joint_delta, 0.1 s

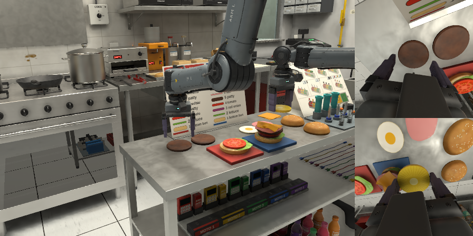R joints -19 3 -10 113 -12 -94 23, 311 -175 927, 0 0 -100, 0 -100 0, 82. L joints 4 4 -1 79 -35 -82 4, 440 231 858, 0 0 -100, -50 -87 0, 94. Torso joints 630. Base. Camera -453 735 1246, 83 -46 -30, -50 -87 -3

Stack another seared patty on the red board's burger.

R503521442499512502549499 L509516474458519537502501 B500500500
